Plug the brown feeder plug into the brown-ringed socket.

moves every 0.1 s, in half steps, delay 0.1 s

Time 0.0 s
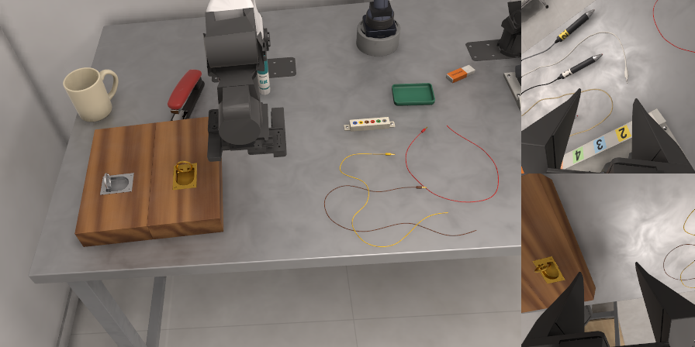C551 R480669407501600503600499502075 L632668426489581442429534561075

hold
R500498500497496498500
R503494499494490494495
R513488501490480489500
R524482498486472485496
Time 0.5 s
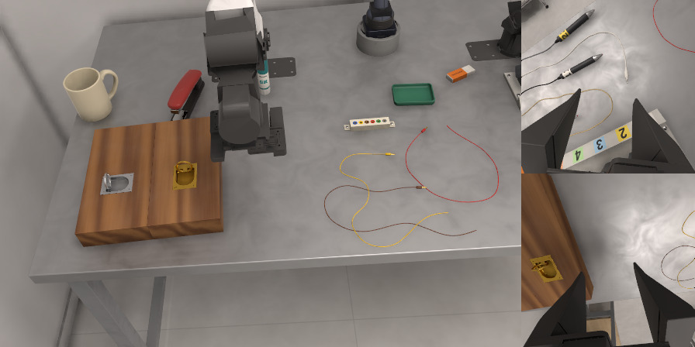C551 R481669407504600500600496508070 L632668426489581442428534561075

R537482496481468482500
R553486497481466482495
R568492496481464482500
R577496492482464480495
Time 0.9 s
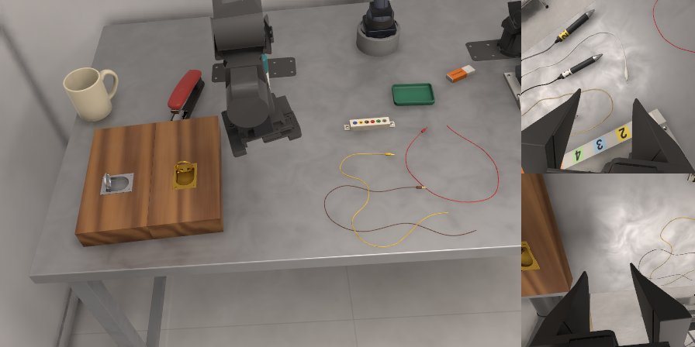C551 R490667406517598491594487531061 L632668426489581442429534561075

R584500492481466482500
R592504490481466482496
R599506489481464482500
R603510487481464482495
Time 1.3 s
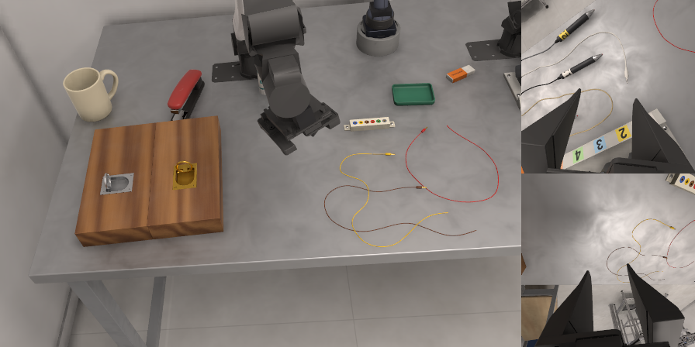C551 R507669403531594485583481553052 L632668426489581442429534561075

R602514489480464483500
R601518490481466484496
R599522489482464483500
R598528488484464484495
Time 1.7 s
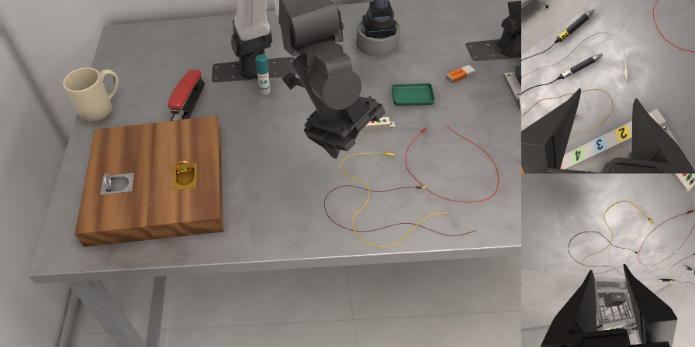C551 R526670400545587481566482573043 L632668426489581442428534561075

R592540490484464484500
R588546492485466486495
R581548492485466486500
R577546492484464484496
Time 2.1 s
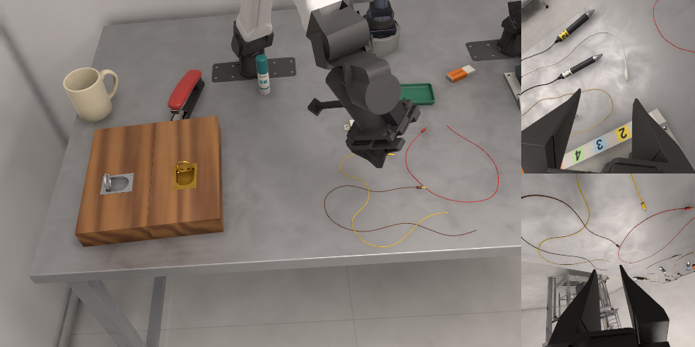C551 R541676397557580482549486586033 L632668426489581442429534561075

R565548497482464483500
R554548499482466483495
R540548503485468486500
R528544503487472487500
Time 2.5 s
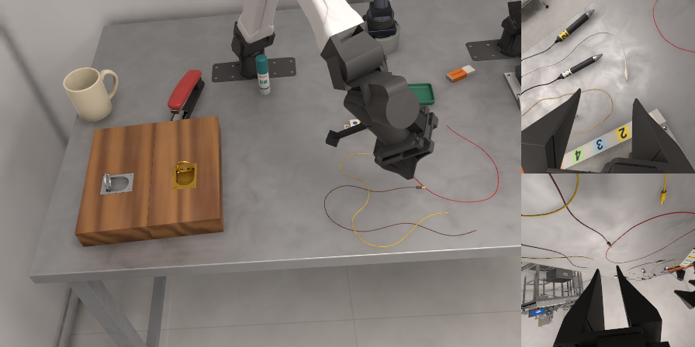C551 R554683395570570486525495597024 L632668426489581442429534561075

R518538506490476489500
R509532508492482493500
R505526508496488495500
hold
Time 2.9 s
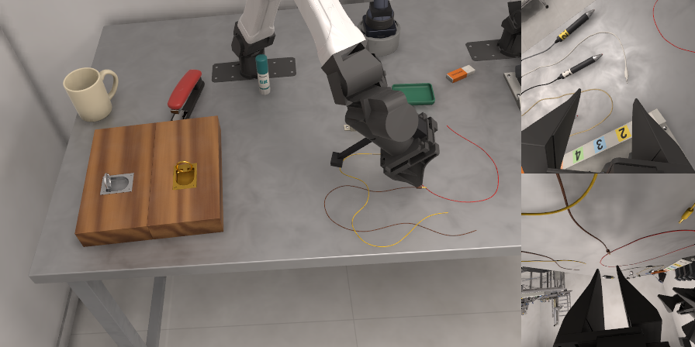C551 R556687395575566490514500599024 L632668426489581442429534561075

hold
hold
R501522505501496498492
R503530507
R502534508502496497500
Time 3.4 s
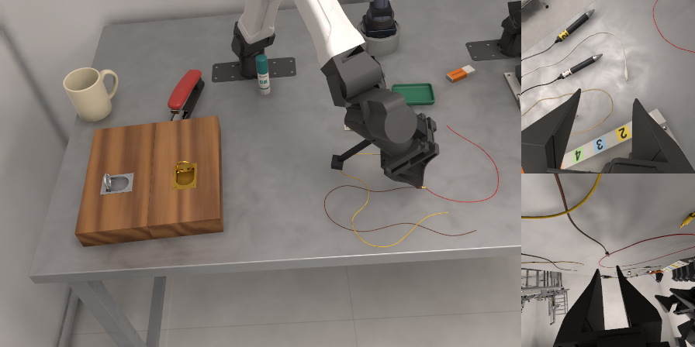C551 R556689396576564491511501599016 L632668426489581442429534561075

R501528505
R503522507
R500518504
hold
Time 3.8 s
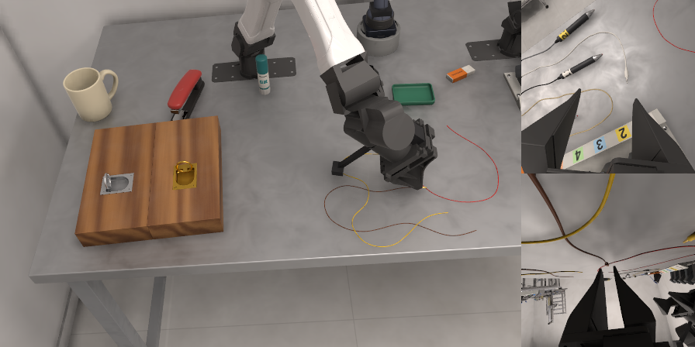C551 R557692396577563491510501599016 L632668426489581442429534561075

R498516503
hold
hold
R500512504
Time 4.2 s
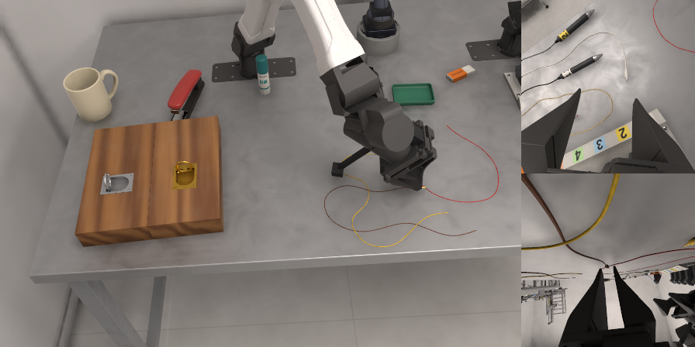C551 R557693397577563491510501599016 L632668426489581442429534561075

R499514502503500502500
hold
R499514502
hold
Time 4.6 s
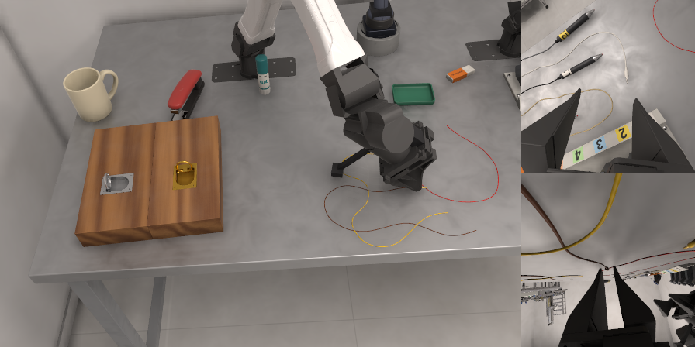C551 R557693397577564492510500599016 L632668426489581442428534561075

R498512499
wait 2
R501512503502500501484
hold
R497514501
hold
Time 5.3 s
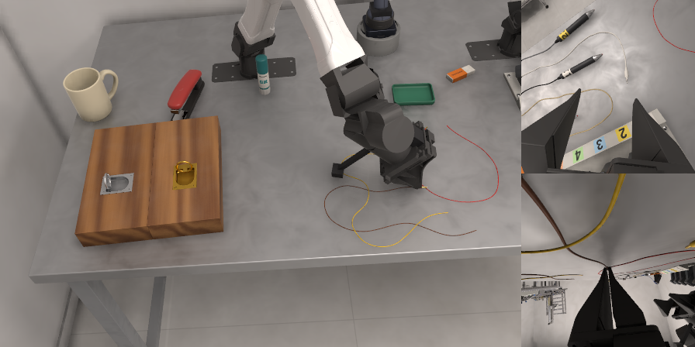C551 R557693396577563491510501599003 L632668426489581442429534561075

R500510504
R500506504
R498498503
R496486502
R498472503
R501456503
R503450499
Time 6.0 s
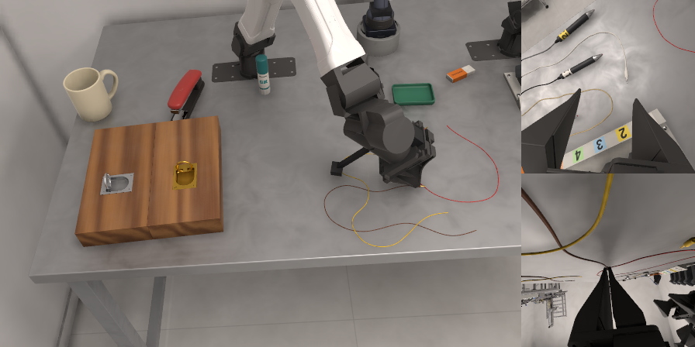C551 R556692398576565493510498599003 L632668426489581442428534561075

hold
hold
hold
R503480495492496505500
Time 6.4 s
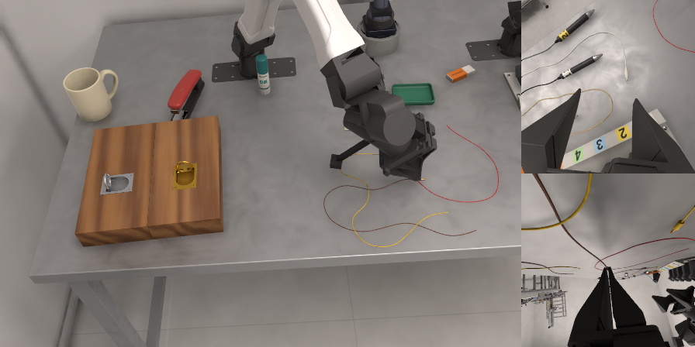C551 R556689398576565493510498599003 L632668426489581442429534561075

R502480497488492512500
R502478501483488520500
R498482511479484527500
R496482519478480529500
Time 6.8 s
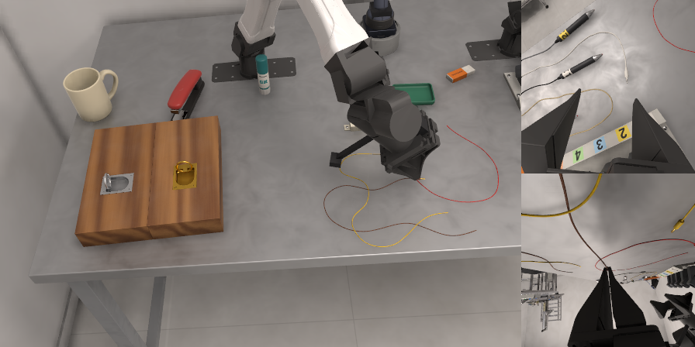C551 R556688398569572493504505600003 L632668426489581442429534561075

R491480523478480529500
R489478526476480528500
R487476530475478527500
R484480535476476528500
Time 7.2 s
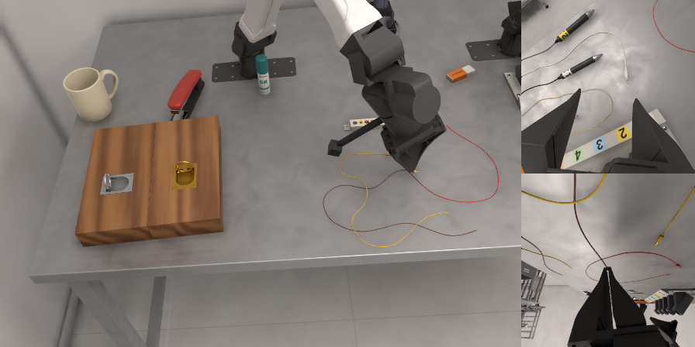C551 R554687403554584491488518598003 L632668426489581442428534561075

R481486540478476529500
R478490545480476530500
R474490547481476528500
R476488548481476528500
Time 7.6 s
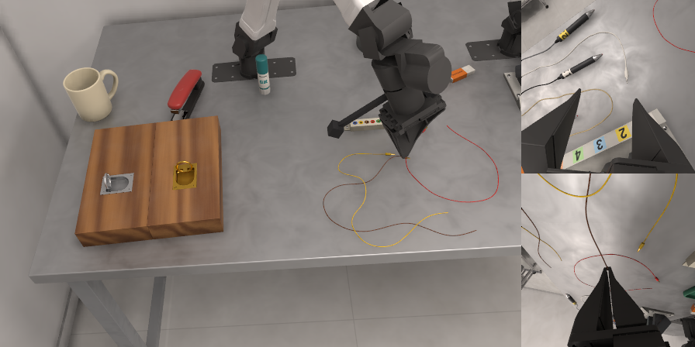C551 R551684410539591486469527591003 L632668426489581442429534561075

R479486548481476528500
R482488545479474527500
R481490544479474527500
R478494545479474527500
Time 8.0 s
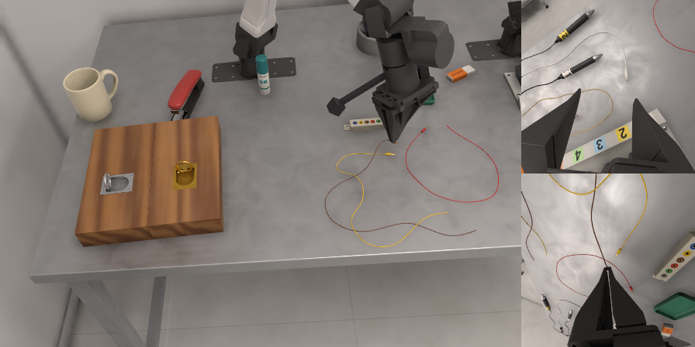C551 R547683419525595480449531581003 L632668426489581442429534561075

R479494543480474525500
R480494542480474525500
R481494540479474527500
R482496538479472527500
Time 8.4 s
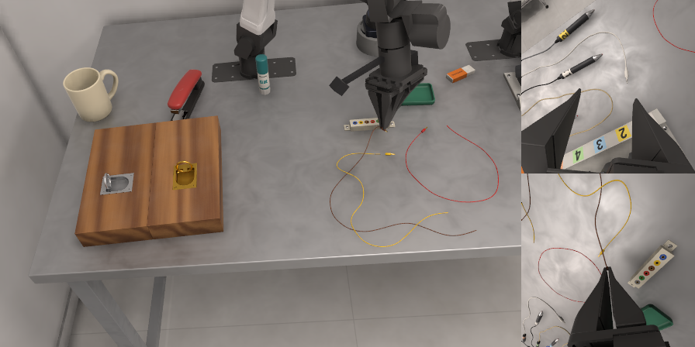C551 R544682427512595470431530567003 L632668426489581442429534561075

R481498535482472527500
R481500533480474525500
R482500531480474525500
R485500529477472526500
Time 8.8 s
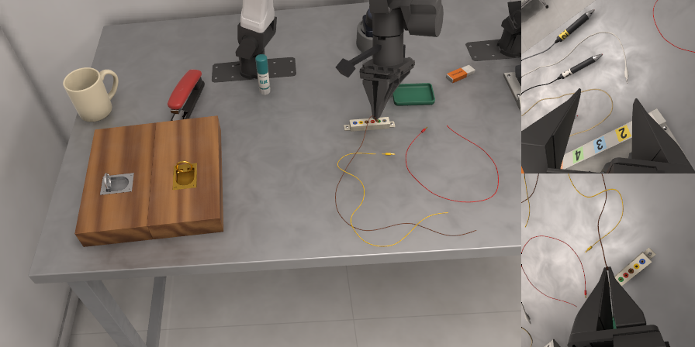C551 R541683433503592462418524552003 L632668426489581442428534561075

R488498523479472524500
R490500520479472524500
R494502515479474524500
R497502510481476521500
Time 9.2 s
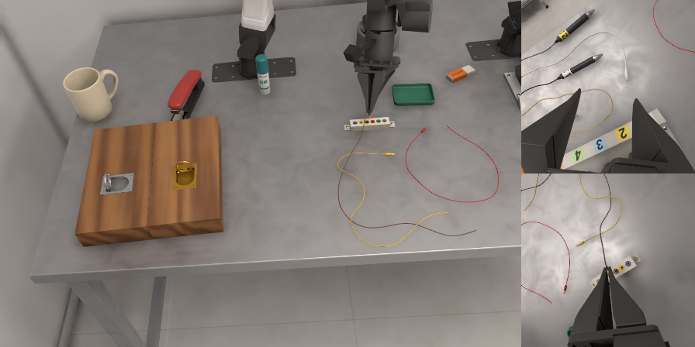C551 R539684438494585448406512531003 L632668426489581442428534561075

R499504506483478518500
R498508503486484515500
R498508503490488513500
hold
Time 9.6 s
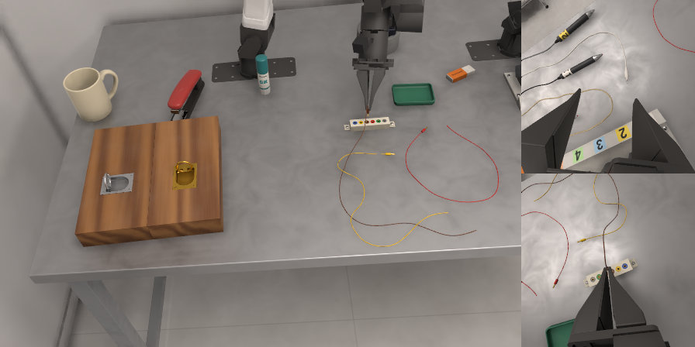C551 R538684439492579439402505519003 L632668426489581442428534561075

R497506501497496505500
hold
hold
R499512502496498502500
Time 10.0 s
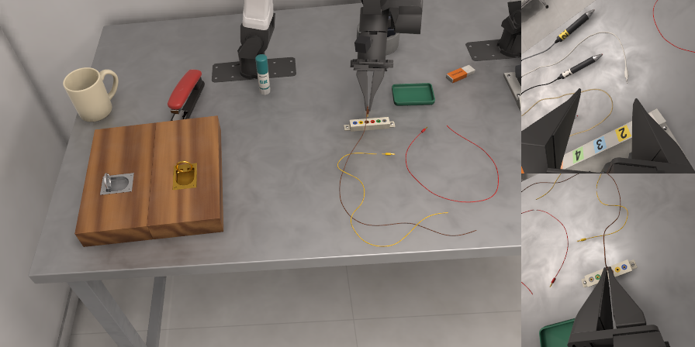C551 R538684439492578438401503517003 L632668426489581442429534561075

R498520503495500504500
R498524503495500504500
R498520503
R498514503
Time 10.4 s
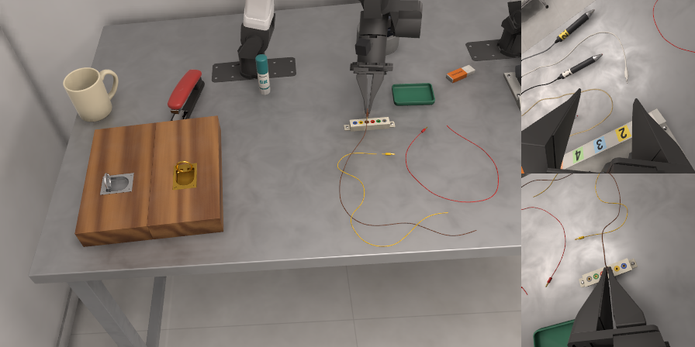C551 R538688440491577437401503517003 L632668426489581442429534561075

R499510502
R499506502
hold
hold
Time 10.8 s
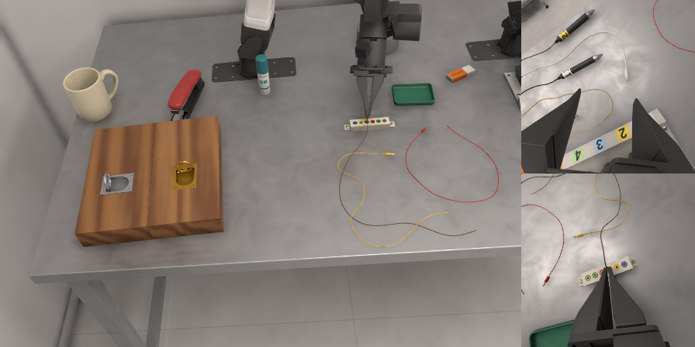C551 R539689440492577437401503517003 L632668426489581442429534561075

hold
R497506501
R499506502501500503500
R499506502
R501508503
hold
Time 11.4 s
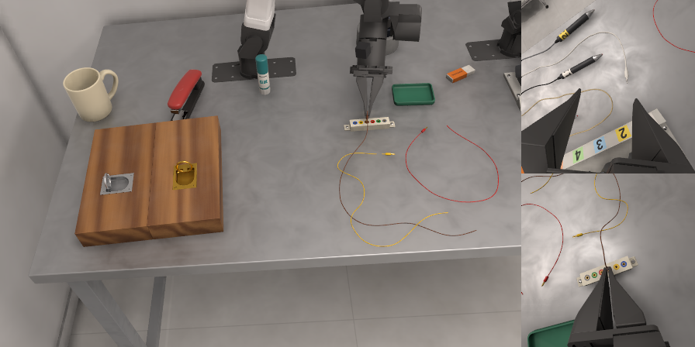C551 R538689440491577437401502517003 L632668426489581442429534561075

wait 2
R498516508508500502500
R496526514517500503500
R494538522521498503500
R493552528526498504500
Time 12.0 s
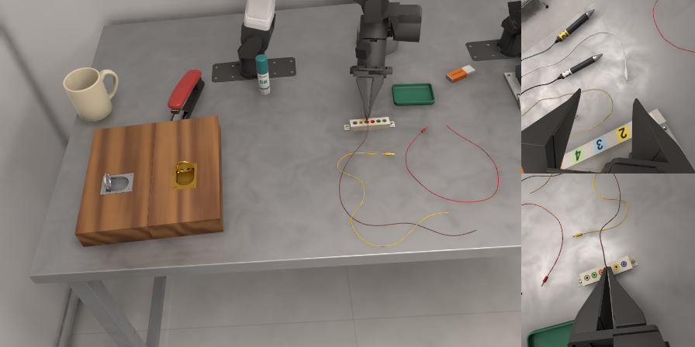C551 R538689440491577437401502517003 L632668426489581442429534561075

R488564532529500506500
R484574539533498508500
R481578544537498508500
R477582547539498509500
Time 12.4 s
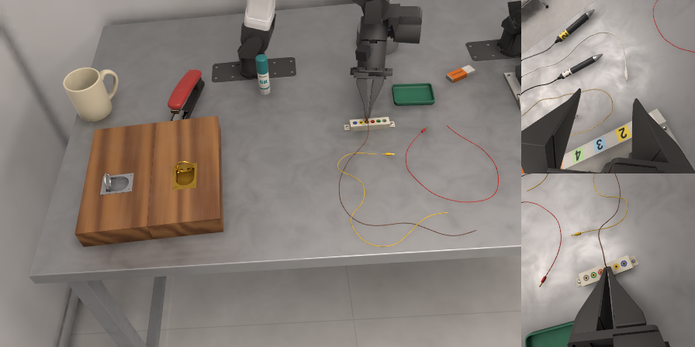C551 R539691440491578438401502517003 L632668426489581442429534561075

R477576547
hold
hold
R486550531526500506500
R495526516512500503500
R502506504504500500500
R509492493497500498500
R509488493495500497500
R510486494
R510486494492500498500
R510486494
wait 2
R508492495497500498510
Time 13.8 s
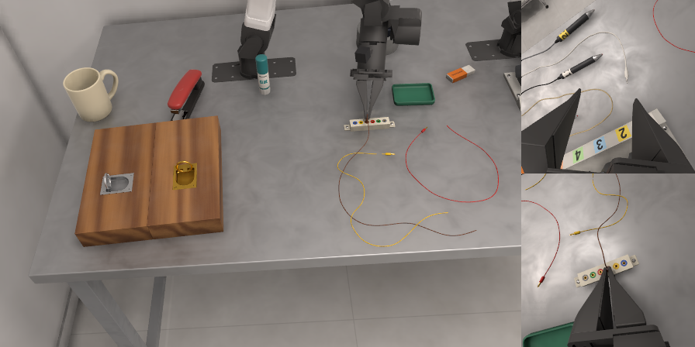C551 R538691440491577437402503517003 L632668426489581442429534561075

R504498498500500500518
R504500500
R506498501
R504494500
R504488505
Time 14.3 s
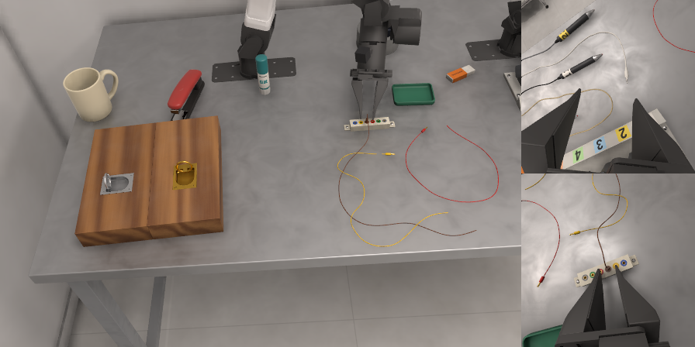C551 R538691440491577437402502517021 L632668426489581442429534561075

R504476509
R503460514499500497509
R506440513
R507426511498500496512
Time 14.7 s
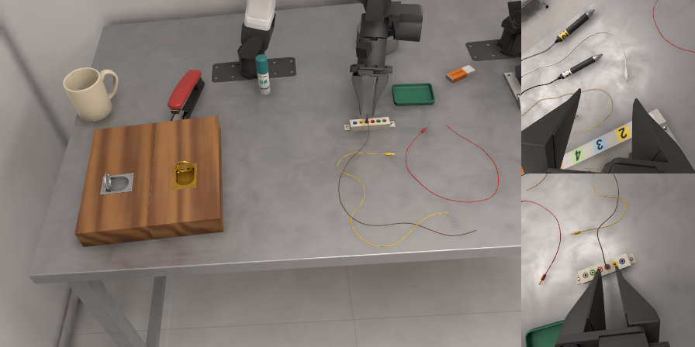C551 R538687442490578438402501517030 L632668426489581442429534561075

R507426509
R502436508
R501458505499500497500
hold
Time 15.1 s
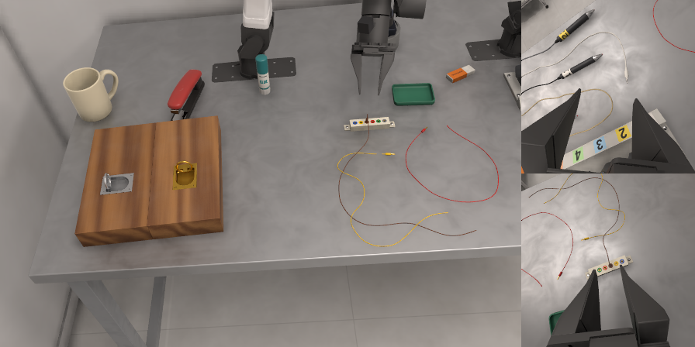C551 R539675444490577438402501517033 L632668426489581442429534561075

hold
hold
hold
hold
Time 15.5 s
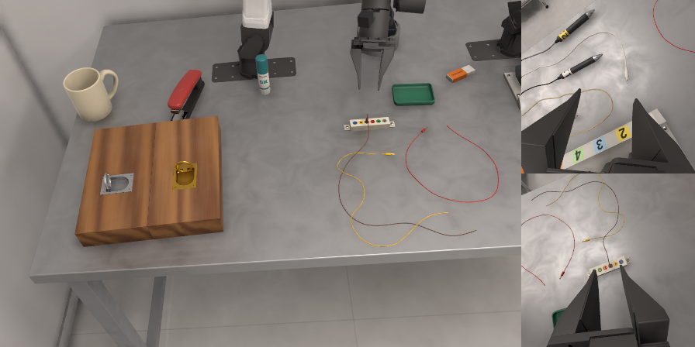C551 R538674444490577438402501517033 L632668426489581442429534561075

hold
hold
hold
hold
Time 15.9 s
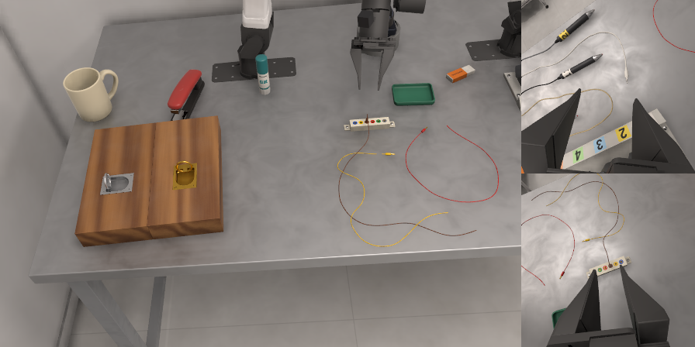C551 R538674444490577438402501517033 L632668426489581442429534561075

hold
hold
hold
hold
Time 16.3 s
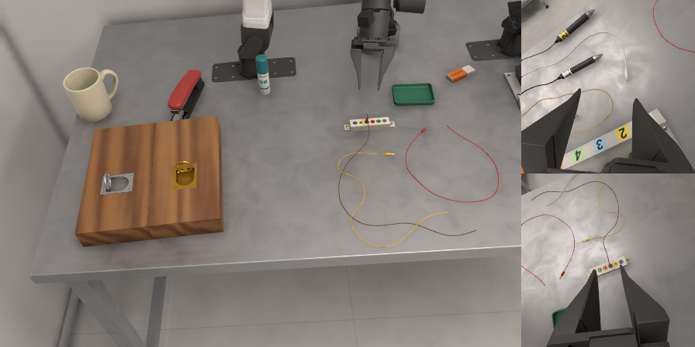C551 R538674444490577438402501517033 L632668426489581442429534561075

done
